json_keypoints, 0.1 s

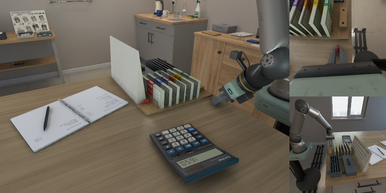R 445 -23 17, 10 -63 -77, -99 -16 1, 12. Base. Camera 913 376 350, -37 -79 -49, -90 44 -1
{"arm": {"points": [433.2, 52.9, 109.5, 460.5, -20.3, 17.0, 429.1, -25.3, 17.2]}, "base": [0.0, 0.0, 0.000]}

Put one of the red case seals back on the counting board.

{"arm": {"points": [433.7, 44.1, 131.8, 454.7, -23.1, 34.1, 434.8, -26.0, 33.9]}, "base": [0.0, 0.1, 0.000]}
